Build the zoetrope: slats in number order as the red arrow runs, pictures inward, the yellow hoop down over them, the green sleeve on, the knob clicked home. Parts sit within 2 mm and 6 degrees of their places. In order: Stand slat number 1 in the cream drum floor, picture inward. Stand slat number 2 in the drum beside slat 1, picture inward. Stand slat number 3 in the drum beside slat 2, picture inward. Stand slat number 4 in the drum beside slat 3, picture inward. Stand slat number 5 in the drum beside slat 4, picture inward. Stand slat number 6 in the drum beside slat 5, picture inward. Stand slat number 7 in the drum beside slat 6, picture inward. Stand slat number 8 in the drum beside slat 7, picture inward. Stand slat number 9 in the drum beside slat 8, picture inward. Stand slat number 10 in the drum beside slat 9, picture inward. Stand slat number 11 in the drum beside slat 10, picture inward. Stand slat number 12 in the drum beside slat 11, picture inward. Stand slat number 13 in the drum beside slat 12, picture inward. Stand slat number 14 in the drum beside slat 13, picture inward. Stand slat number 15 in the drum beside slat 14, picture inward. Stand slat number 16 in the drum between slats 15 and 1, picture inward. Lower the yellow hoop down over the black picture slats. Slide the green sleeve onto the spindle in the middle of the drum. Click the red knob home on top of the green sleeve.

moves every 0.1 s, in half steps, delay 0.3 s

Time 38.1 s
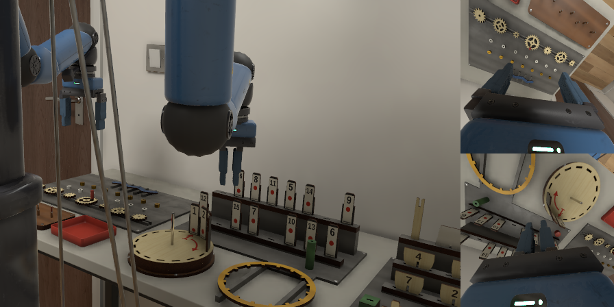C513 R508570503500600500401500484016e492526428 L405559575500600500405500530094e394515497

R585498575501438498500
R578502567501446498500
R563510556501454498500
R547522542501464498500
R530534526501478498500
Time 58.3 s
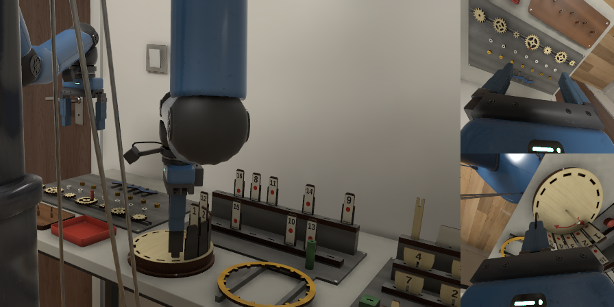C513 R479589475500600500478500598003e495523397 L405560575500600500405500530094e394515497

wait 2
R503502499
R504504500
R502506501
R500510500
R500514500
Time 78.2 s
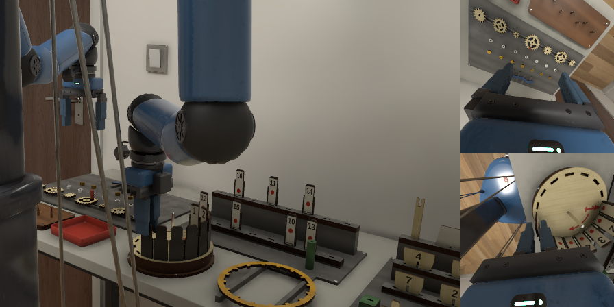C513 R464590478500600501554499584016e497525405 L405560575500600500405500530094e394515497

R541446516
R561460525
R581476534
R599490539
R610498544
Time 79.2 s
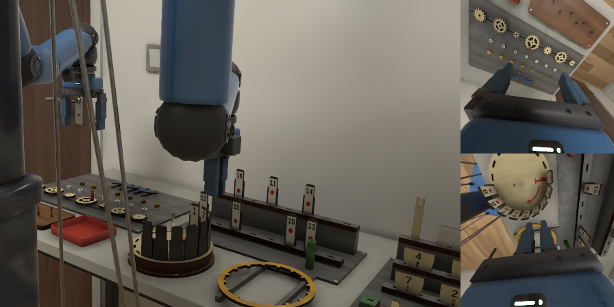C513 R502574493499600500554500584016e489526415 L405560575500600500405500530094e394515497

R606510542
R593524537
R575542528
R552558521499502497500
R531564514
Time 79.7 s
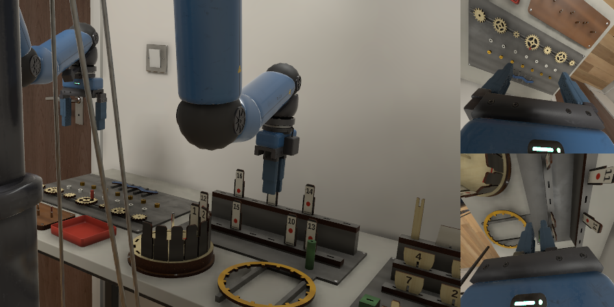C513 R531577505499600500554500584016e497525433 L405560575500600500405500530094e394515497

R515562506
R504550502
R500534500
R500518500
hold
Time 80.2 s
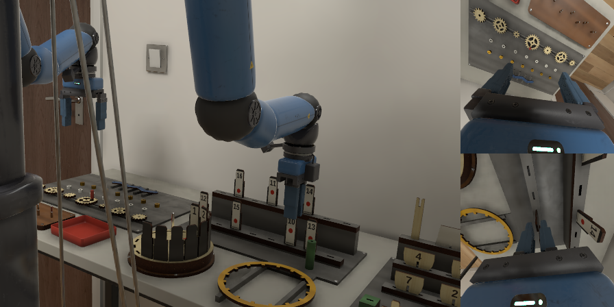C513 R540593508500600499554501584016e501524439 L405560575500600500405500530094e394515497

hold
hold
R497500501
R497500503500500500484
hold
hold
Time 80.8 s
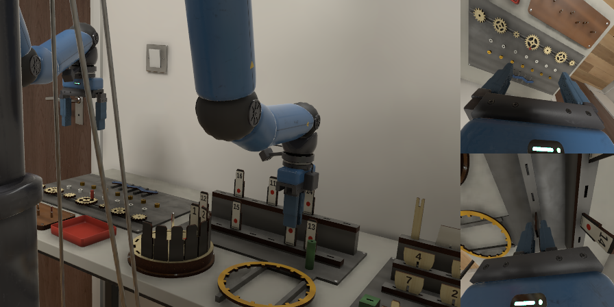C513 R539595508500600500554500584016e501524439 L405560575500600500405500530094e394515497

hold
hold
hold
R500498500
R500490500
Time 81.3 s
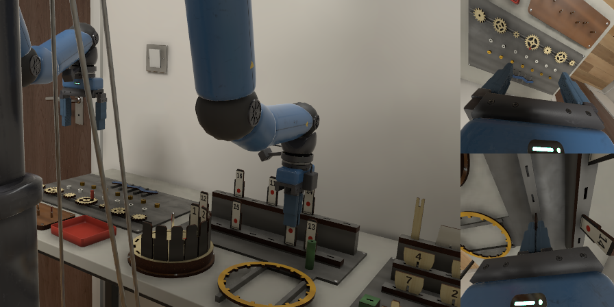C513 R539595508500600500554500584003e501524439 L405560575500600500405500530094e394515497

R500480500502498501500
R496464498502488501500
R493446497500476500500
R477430492498458499500
R460418487500442500500
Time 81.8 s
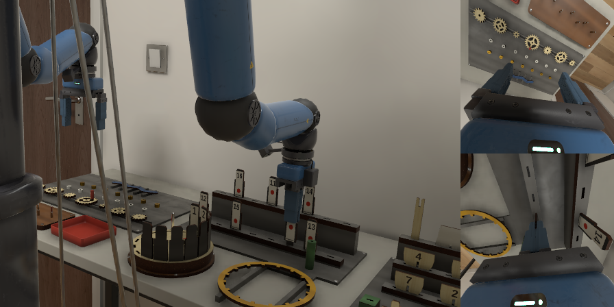C513 R539591508500600501551500586003e500524438 L405560575500600500405500530094e394515497

R438422482500424500500
R419434475497410501500
R402452470497404501500
R392470468499402502500
R388486466499400502500
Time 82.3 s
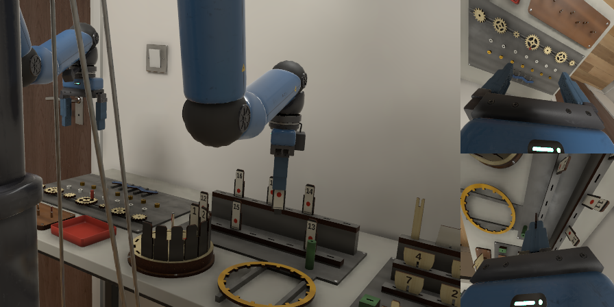C513 R526571504501600500492500600003e495526432 L405560575500600500405500530094e394515497

R388496466499400502500
R388502466500400500500
R388502466500400500500
R388502466499400502500
R390502467499402502500
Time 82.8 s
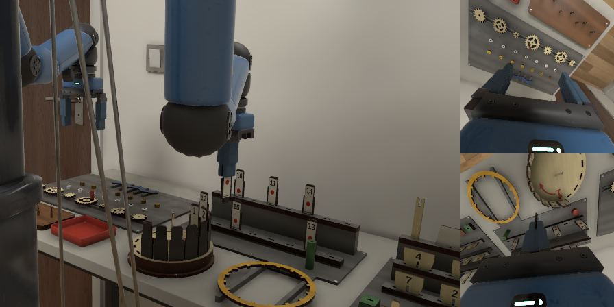C513 R496566495501600500415501553003e490526418 L405560575500600500405500530094e394515497

R395504469499406502500
R405510472499416502500
R423524477499432502500
R443540481499450502500
R466558487499468502500
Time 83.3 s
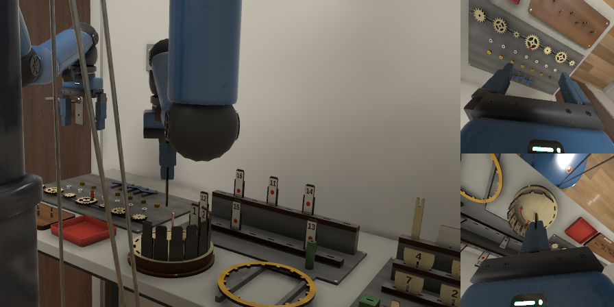C513 R467567487501600501406501467003e493526413 L405560575500600500405500530094e394515497

R486570492499484502500
R496568494
R500558496
R501540498
R500524500
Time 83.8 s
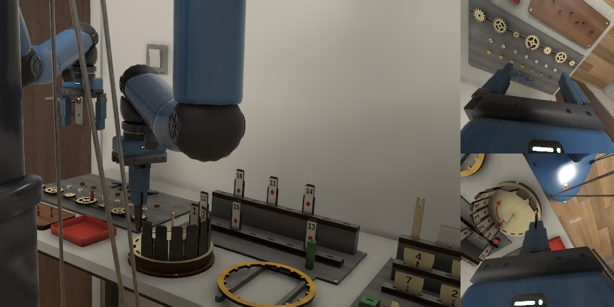C513 R459584483500600500418500443003e495526412 L405560575500600500405500530094e394515497

R500512500
hold
R500500500
R500500500
hold
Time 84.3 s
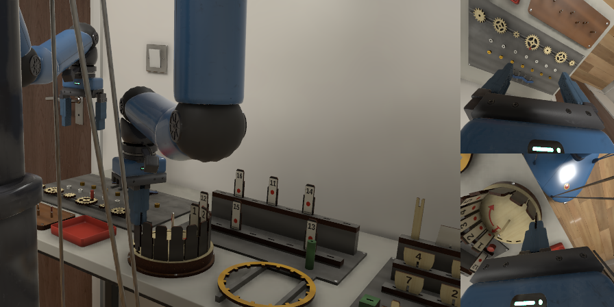C513 R459589483500600500418500443003e495526412 L405560575500600500405500530094e394515497

hold
R500502500
R500504500
R500506500
R500510500
R500514500
R500516500
R500510500
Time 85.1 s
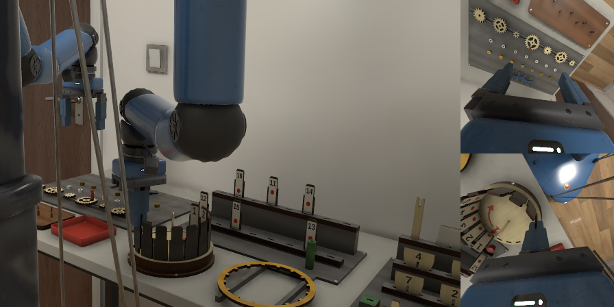C513 R459591483500600500418500443003e495526412 L405560575500600500405500530094e394515497

hold
R500500500
hold
R500500500500500500513
hold
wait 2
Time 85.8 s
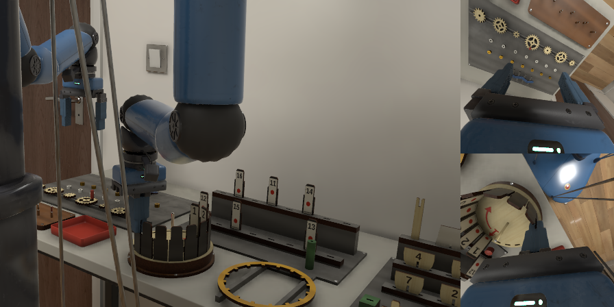C513 R459593483500600500418500443003e494526412 L405560575500600500405500530094e394515497

R500498500
R500492500
R501482498
R501464498500504500500
R504446502500512500500
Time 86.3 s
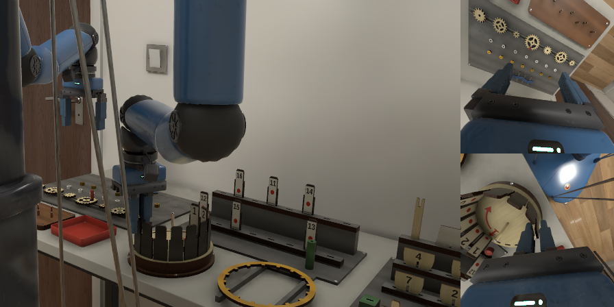C513 R459593484500600500418500443016e494526412 L405560575500600500405500530094e394515497

R515432511500528500500
R528426521500544500500
R544432535500562500500
R560446548498578499500
R576466560498590499500
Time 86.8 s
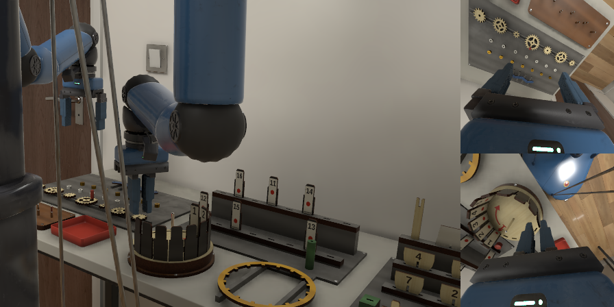C513 R463577486499600500408500461016e494526412 L405560575500600500405500530094e394515497

R588482569501596498500
R593492571501596498500
R595498572500596500500
R596502575500598500500
R594502574499598497500
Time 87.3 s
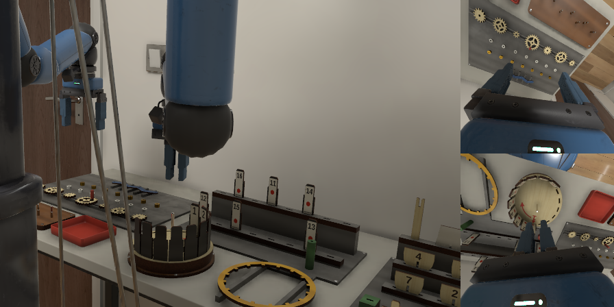C513 R481569500500600500406500535016e490526424 L405560575500600500405500530094e394515497

R594500574499598497500
R594500574501596498500
R593500571501594498500
R588502569500592500500
R576506560502582501500
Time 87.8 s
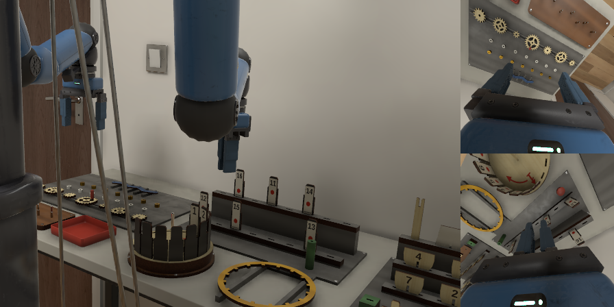C513 R510569523500600500481500598016e495523445 L405560575500600500405500530094e394515497

R563514550503566499500
R546528535501546498500
R527540523501530498500
R512546512501516498500
R503544503
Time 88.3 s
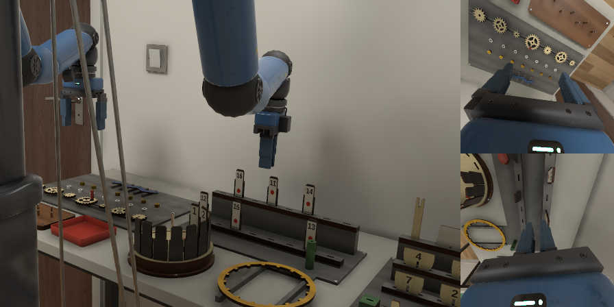C513 R529572537499600500548501588016e504515462 L405560575500600500405500530094e394515497

R500534500
R498522499
R498510499
hold
hold
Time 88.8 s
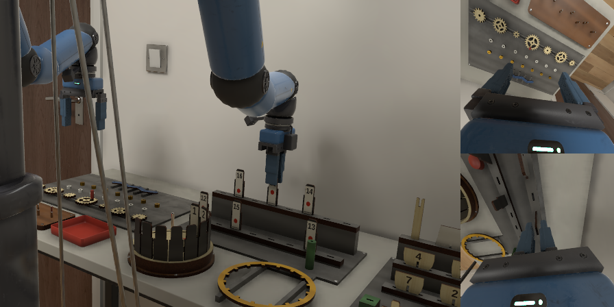C513 R531582539500600500554500584016e505514464 L405560575500600500405500530094e394515497

hold
R500500500500500500484
hold
hold
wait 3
R500494500
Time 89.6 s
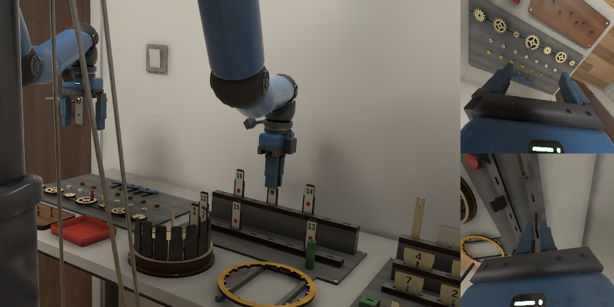C513 R531583539500600500554500584011e505514464 L405560575500600500405500530094e394515497

R500484500
R498474499500498500500
R497462497500496500500
R487456490500488500500
R469456480500474500500
